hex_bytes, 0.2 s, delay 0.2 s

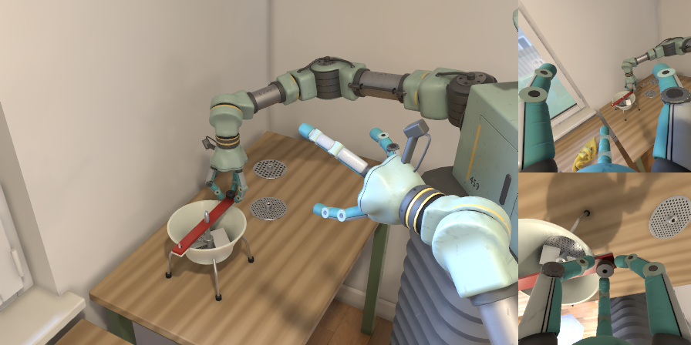R -84 871 1188, 1 100 -4, 97 0 22, 35, tips 0 -25 146, 22 13 146, -23 13 147. L 109 443 686, -56 7 82, 81 -17 56, 142, tips 0 82 147, 71 -41 147, -71 -41 147. Base. Camera 1050, -1 56 83, 100 1 0

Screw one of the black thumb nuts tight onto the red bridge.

7FB8047FF7E47EB311C15800800800800800800800800800800800800800800800000800800800800800800800800800800800800
